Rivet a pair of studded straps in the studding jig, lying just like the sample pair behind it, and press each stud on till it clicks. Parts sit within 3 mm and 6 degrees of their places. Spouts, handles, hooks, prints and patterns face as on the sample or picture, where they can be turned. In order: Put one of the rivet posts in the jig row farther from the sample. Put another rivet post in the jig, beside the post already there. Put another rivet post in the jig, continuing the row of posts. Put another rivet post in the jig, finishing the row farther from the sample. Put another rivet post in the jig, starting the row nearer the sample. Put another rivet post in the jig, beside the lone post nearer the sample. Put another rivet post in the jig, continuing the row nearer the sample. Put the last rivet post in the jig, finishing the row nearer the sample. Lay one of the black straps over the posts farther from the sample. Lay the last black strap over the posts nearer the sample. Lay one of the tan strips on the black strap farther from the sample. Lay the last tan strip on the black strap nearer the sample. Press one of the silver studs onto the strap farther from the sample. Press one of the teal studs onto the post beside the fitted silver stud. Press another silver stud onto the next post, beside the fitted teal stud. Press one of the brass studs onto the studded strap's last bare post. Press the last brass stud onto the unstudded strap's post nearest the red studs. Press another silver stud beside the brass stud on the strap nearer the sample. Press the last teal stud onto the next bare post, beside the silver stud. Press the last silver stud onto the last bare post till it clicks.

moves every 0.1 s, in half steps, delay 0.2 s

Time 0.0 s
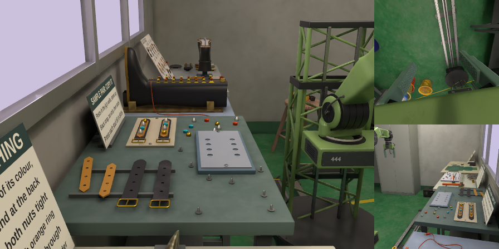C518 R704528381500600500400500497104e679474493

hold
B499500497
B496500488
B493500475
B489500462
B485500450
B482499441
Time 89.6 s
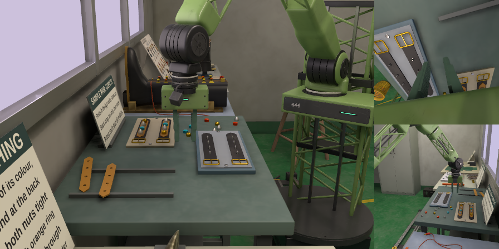C518 R496588474500600500400500496030e556451542

R417500434
R418502432500498500500
R418502432500496502500
R421502437
R428502443500498502500
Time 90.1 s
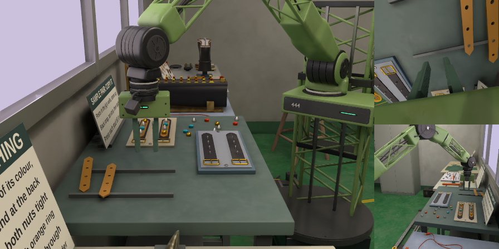C518 R476588457500600500400500494030e545471533

R440506452
R453508464
R469506476
R481506485
R492504492500498500500
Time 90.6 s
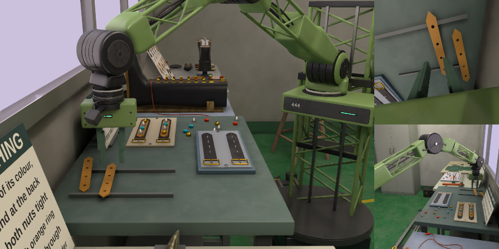C518 R462589446500600500400500493030e537490526

hold
hold
hold
hold
R500510498
R499522496500498500500
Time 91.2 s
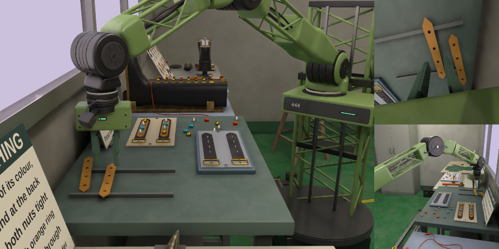C518 R461590445500600500400500492030e536492525

R500536494
R499542496500498500500
R500534498
R500522500
R500510500
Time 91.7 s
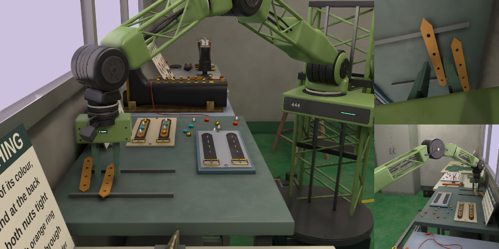C518 R460598444500600500400500491030e535496524

hold
R500502500
R500500500500500500488
hold
hold
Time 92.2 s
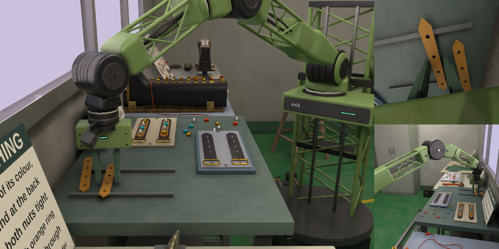C518 R460600444500600500400500491026e534497523

hold
hold
hold
R500488500
R502472500
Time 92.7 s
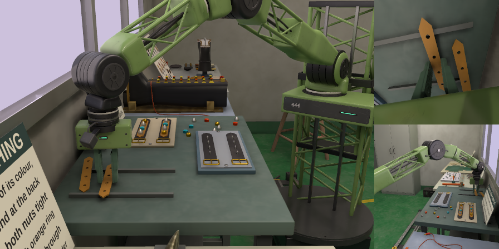C518 R460600444500600500400500491021e534497523

R507452504
R514442510
R535452523
R559472537500502500500
R579486548
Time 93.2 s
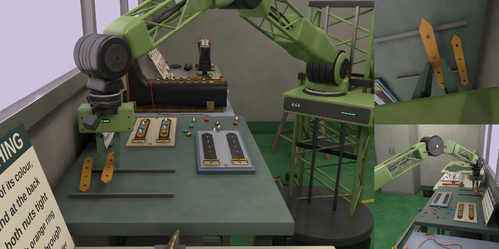C518 R464589446500600500400500491021e538487527

R589494557500504500500
R595500559
R595500559500502498500
R592500560500502498500
R592498560502504499500
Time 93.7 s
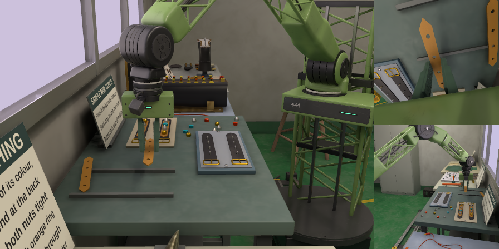C518 R487587461499600500400499493021e551462535

R595498559
R595500559500502498500
R594500561500504500500
R592498560
R589500555500502498500
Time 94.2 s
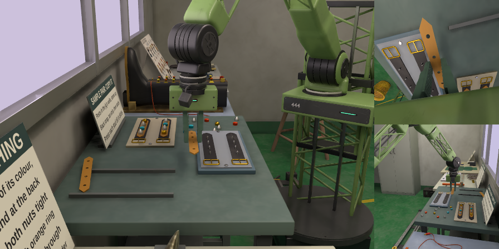C518 R512587477499600500400499496021e565444543

R582502551500502498500
R569504544
R555506534500502498500
R535508523
R521506514
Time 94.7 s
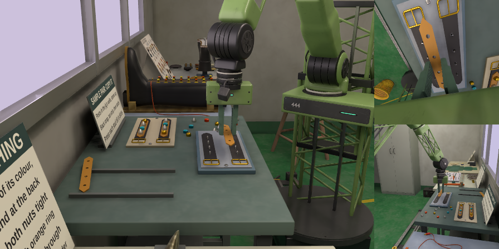C518 R532588490500600499400500498021e575434548

R511504507
hold
hold
hold
hold
hold
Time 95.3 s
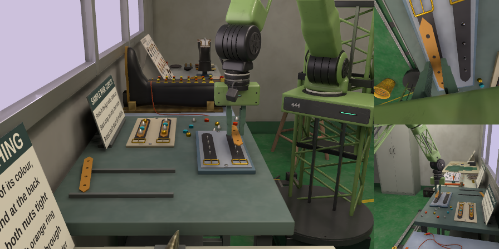C518 R535589492500600500400500498021e576434549

hold
R500510500502502500500
R500522500
R500528498502500500500
R500526500
R500522500
R500518500
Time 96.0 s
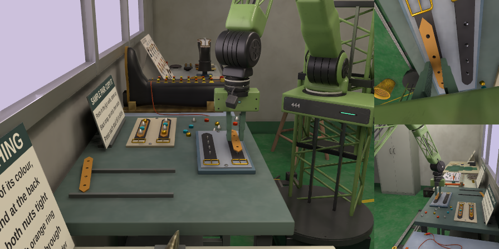C518 R535594492500600501400500499021e575437546

R500510500
hold
hold
hold
R500500500500500500505
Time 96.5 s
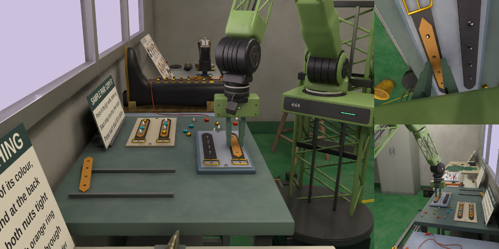C518 R535596492500600501400500499021e574438545

hold
hold
hold
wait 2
R500488500
R498476500500500500510
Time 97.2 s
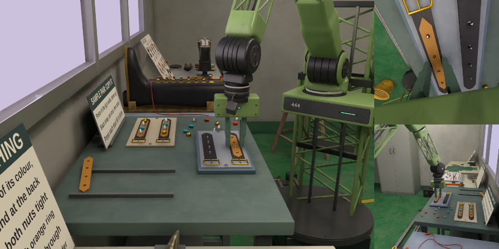C518 R535596492500600501400500499026e574438545

R492462498500502500500
R481460493498506500500
R459470482494516500500
R435486471492528500500
R415500462491538502500
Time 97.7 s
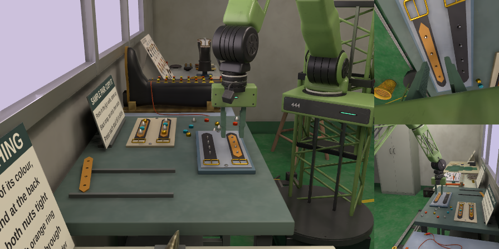C518 R529588489500600498400500507036e574435549

R403500459489544503500
R401502459487544503500
R397500460486544505500
R397500458488544507500
R397500458488546507500
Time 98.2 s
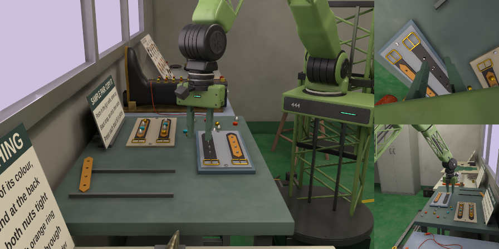C518 R506588479496599490409500542036e562443547

R397502458489546510500
R395500459489544510500
R395500459491544510500
R394500461491546510500
R397502460491546512500
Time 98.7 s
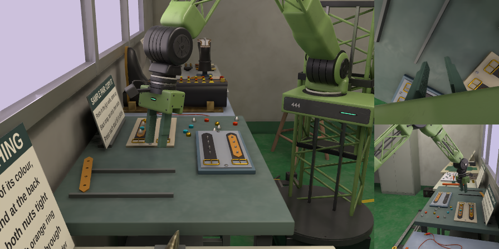C518 R475588468482597486437500578036e551454544

R396500462493544513500
R400500465495542513500
R409500469495540513500
R424498475497532512500
R441500479498524510500
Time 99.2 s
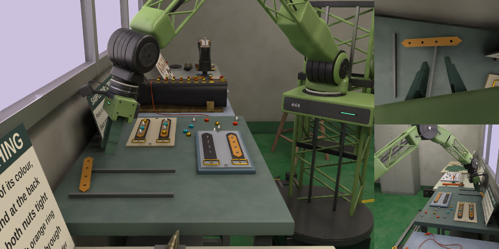C518 R450587458468594490471500596036e541470537

R460500486499518506500
R475500492499510504500
R488500497500504502500
R496500499500502502500
R500498500
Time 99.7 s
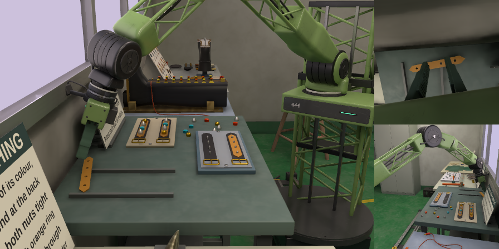C518 R442588456464593493482500598036e538478534

hold
hold
hold
R498508500
R494516499
R490530498
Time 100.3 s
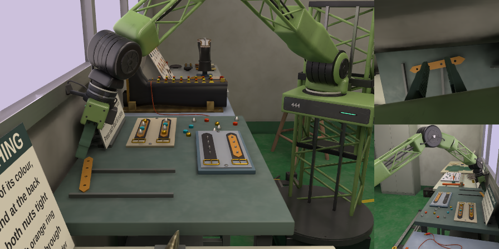C518 R442587456463593493482500598036e538478534

R486538499500498500500
R486540499
R488532499
R492520498
R496514499
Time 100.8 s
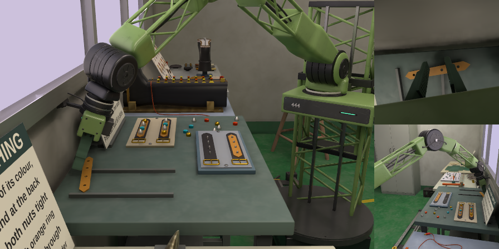C518 R439596455463593493482500598036e534484532

R508506500
R522502503
R533500506
R537500507
R533500506
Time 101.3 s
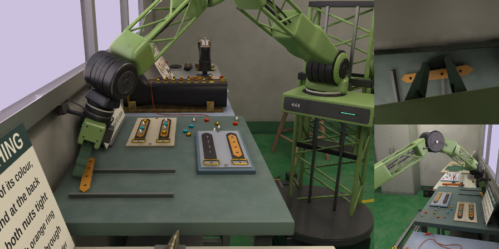C518 R441598455463593493482500598036e536482532

R524498504
R512500501
hold
hold
hold
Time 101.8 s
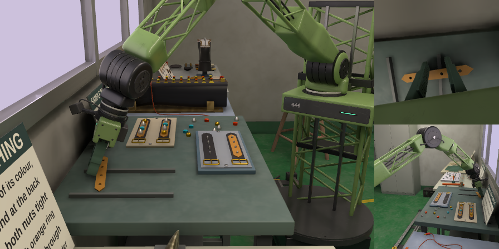C518 R447598457463593493482500598036e539479532

hold
hold
hold
R500500498
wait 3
R502490500
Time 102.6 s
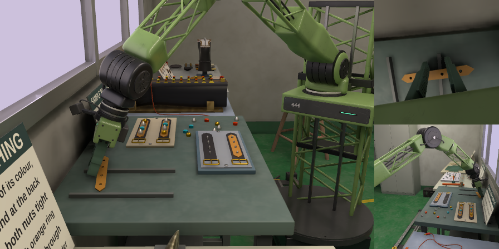C518 R447598456463593493482500598036e539479532

R504476501
R506462500
R507458498500498500494
R507466498501484496500
R507478496502470492500
R505490495505458489500
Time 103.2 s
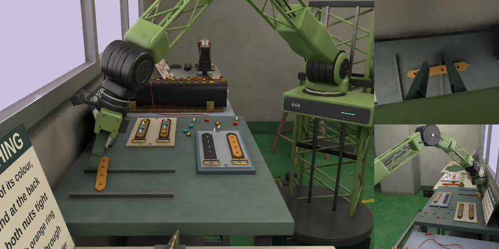C518 R449590456464593492477500597030e541474534

R508492494505450489500
R508496494505448489500
R510498494507444487500
R510500492511440488500
R510502492513436489500
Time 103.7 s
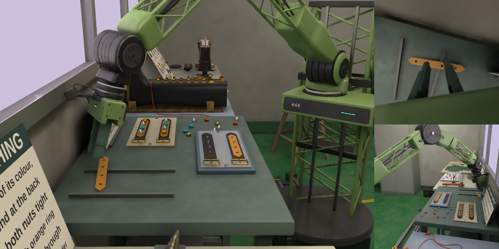C518 R451588454480597484437500578030e537474537

R513504491513430489500
R512504493515426491500
R511506497518424494500
R509506498519424497500
R507506498519428499500
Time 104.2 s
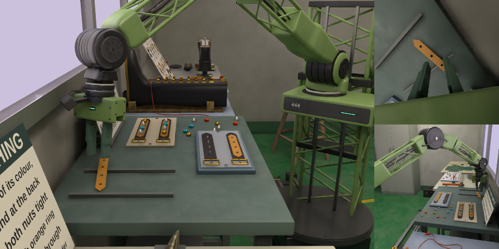C518 R454589453497599490403499524030e533483534

R504506499515446500500
R502502499506472500500
hold
hold
hold
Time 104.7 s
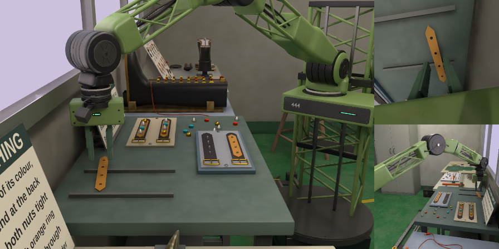C518 R455590452500600500401500484030e533489530

hold
R500510502508502502500
R500522502514502501500
R500538500514500501500
R500542502512500503500
R500534502
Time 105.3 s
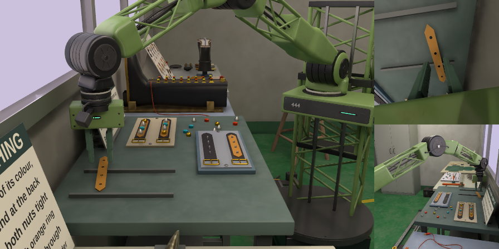C518 R455594452499600507401500485030e532494527

R500522500502500500500
R500510502
hold
hold
R500500500500500500489
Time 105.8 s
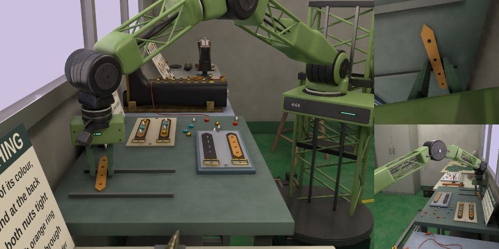C518 R455600453498600510401500485030e532498525

hold
hold
hold
hold
hold
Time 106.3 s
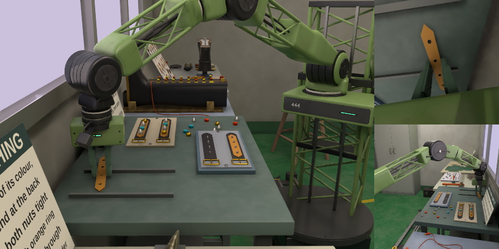C518 R455600453498600510401500485021e532498525

R500488500500500500497
R502474500
R506454501
R513444505
R533450518
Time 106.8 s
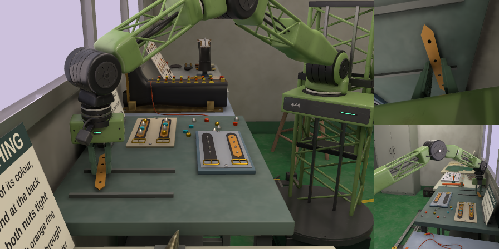C518 R455595453498600510401500485021e533495526

R554468532498502500500
R574484543496506499500
R586494550496506499500
R592498552496506499500
R594500552496506499500
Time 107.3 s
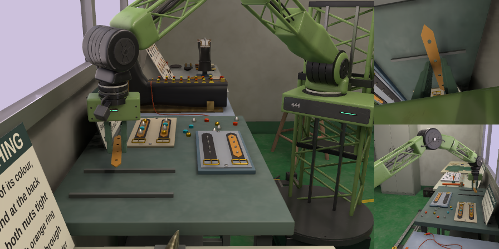C518 R468587461498600508401499488021e542473533

R594498554496506499500
R594498554497506497500
R592498552497506497500
R590500551496506499500
R588500551496506499500
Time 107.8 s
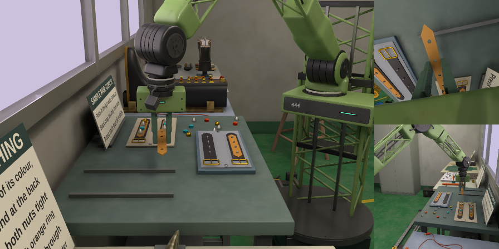C518 R493587475499600504400499493021e556452542

R581502547498506500500
R567506537499504498500
R552506530499504498500
R532506520
R520506511
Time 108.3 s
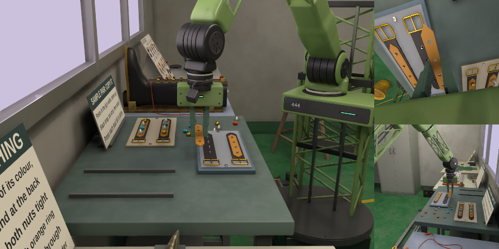C518 R514588487500600501400500498021e566440548

R509506504500500500500
hold
hold
hold
hold
